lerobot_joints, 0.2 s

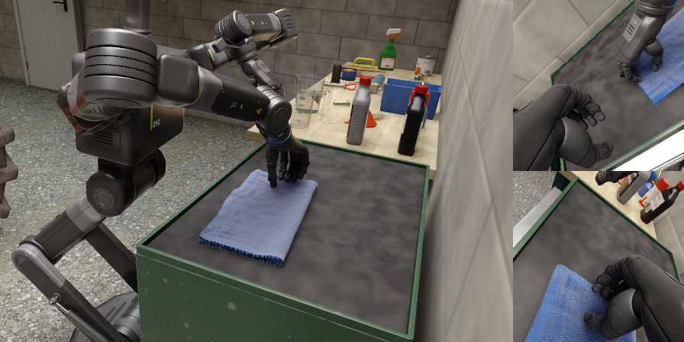R joints -51 138 54 114 124 -35 -23, 423 -85 21, 1 1 -100, 28 96 1, 30, tips 15 24 124, 21 69 126, 4 70 125, -13 70 121, -28 72 109. L joints 120 32 -81 132 87 -93 92, 333 49 124, -3 0 -100, -99 16 3, 30, tips 15 -24 125, 21 -69 125, 4 -70 125, -12 -70 121, -27 -72 109. Torso joints 257. Camera 581 -944 438, -22 88 -42, 96 27 7
{"right_j1.pos": -51.1, "right_j2.pos": 138.1, "right_j3.pos": 53.8, "right_j4.pos": 113.6, "right_j5.pos": 124.2, "right_j6.pos": -34.8, "right_j7.pos": -23.2, "right_grip.pos": 31, "right_thumb_x.pos": 15.1, "right_thumb_y.pos": 24.4, "right_thumb_z.pos": 124.1, "right_index_x.pos": 20.7, "right_index_y.pos": 69.0, "right_index_z.pos": 125.5, "right_middle_x.pos": 3.8, "right_middle_y.pos": 69.6, "right_middle_z.pos": 125.3, "right_ring_x.pos": -12.8, "right_ring_y.pos": 69.7, "right_ring_z.pos": 121.2, "right_little_x.pos": -27.9, "right_little_y.pos": 71.6, "right_little_z.pos": 109.5, "left_j1.pos": 120.5, "left_j2.pos": 31.7, "left_j3.pos": -80.9, "left_j4.pos": 132.3, "left_j5.pos": 87.0, "left_j6.pos": -93.0, "left_j7.pos": 92.4, "left_grip.pos": 32, "left_thumb_x.pos": 15.0, "left_thumb_y.pos": -24.0, "left_thumb_z.pos": 124.6, "left_index_x.pos": 20.9, "left_index_y.pos": -69.4, "left_index_z.pos": 125.4, "left_middle_x.pos": 4.1, "left_middle_y.pos": -69.6, "left_middle_z.pos": 125.4, "left_ring_x.pos": -12.3, "left_ring_y.pos": -69.9, "left_ring_z.pos": 121.4, "left_little_x.pos": -27.4, "left_little_y.pos": -71.7, "left_little_z.pos": 109.5, "t1.pos": 256.7}

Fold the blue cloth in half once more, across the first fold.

{"right_j1.pos": -51.3, "right_j2.pos": 138.1, "right_j3.pos": 53.5, "right_j4.pos": 113.7, "right_j5.pos": 123.8, "right_j6.pos": -34.3, "right_j7.pos": -23.1, "right_grip.pos": 31, "right_thumb_x.pos": 15.1, "right_thumb_y.pos": 24.0, "right_thumb_z.pos": 124.1, "right_index_x.pos": 20.7, "right_index_y.pos": 69.8, "right_index_z.pos": 125.7, "right_middle_x.pos": 3.8, "right_middle_y.pos": 70.4, "right_middle_z.pos": 125.2, "right_ring_x.pos": -12.8, "right_ring_y.pos": 69.7, "right_ring_z.pos": 121.2, "right_little_x.pos": -28.0, "right_little_y.pos": 72.0, "right_little_z.pos": 109.5, "left_j1.pos": 120.4, "left_j2.pos": 31.7, "left_j3.pos": -80.9, "left_j4.pos": 132.2, "left_j5.pos": 87.0, "left_j6.pos": -93.0, "left_j7.pos": 92.3, "left_grip.pos": 32, "left_thumb_x.pos": 15.0, "left_thumb_y.pos": -24.1, "left_thumb_z.pos": 124.6, "left_index_x.pos": 20.8, "left_index_y.pos": -69.4, "left_index_z.pos": 125.5, "left_middle_x.pos": 4.1, "left_middle_y.pos": -69.5, "left_middle_z.pos": 125.4, "left_ring_x.pos": -12.3, "left_ring_y.pos": -70.0, "left_ring_z.pos": 121.2, "left_little_x.pos": -27.9, "left_little_y.pos": -71.6, "left_little_z.pos": 109.0, "t1.pos": 256.7}
